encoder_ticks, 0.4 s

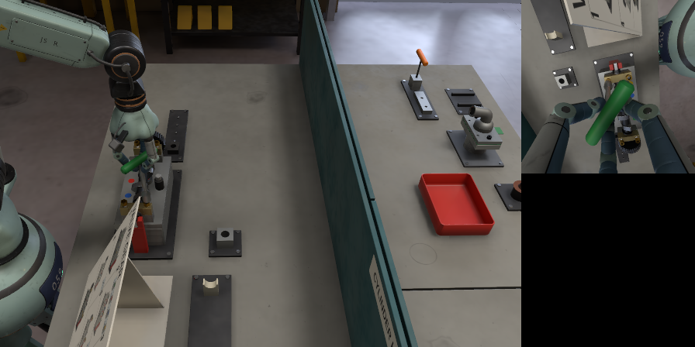R joints -12 -11 120 -5 64 -123, 309 50 258, 0 -5 -100, -73 68 -3, 4, tips 0 -12 146, 9 6 146, -6 4 146. Torso joints 285. Base. Camera 497 -758 977, 6 73 -68, 100 -6 3
1913,1921,3417,1996,2781,645,4,0,-12,146,9,6,146,-6,4,146,285,0,0,2048

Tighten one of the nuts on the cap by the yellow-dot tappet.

1912,1915,3423,1994,2777,517,0,1,2,139,0,-7,139,-1,-1,143,285,0,0,2048
